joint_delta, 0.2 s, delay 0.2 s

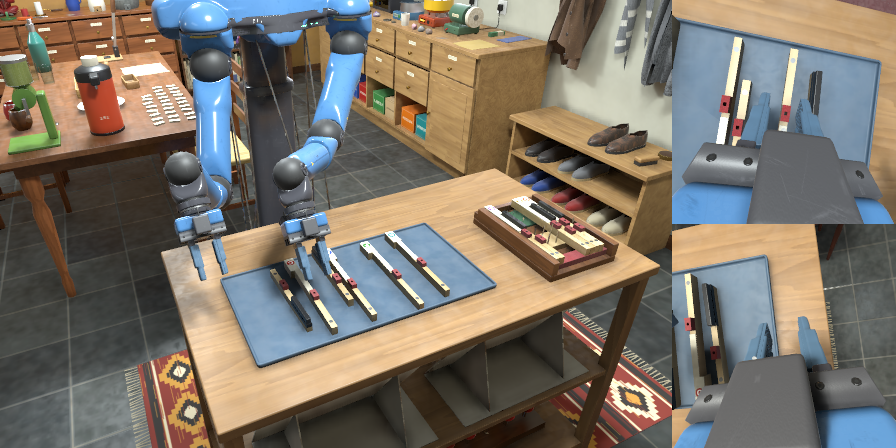R joints 22 33 100 14 -98 -17, 653 -395 128, 61 1 -79, 2 -100 0, 34. L joints -38 56 47 -22 -73 38, 706 -184 90, 62 -1 -79, -2 -100 0, 34. Torso joints 546. Base. Camera 1559 -524 775, -78 35 -52, 43 90 -2

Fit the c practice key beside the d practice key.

R501500500501500500500 L493512471496515513500 B500500500
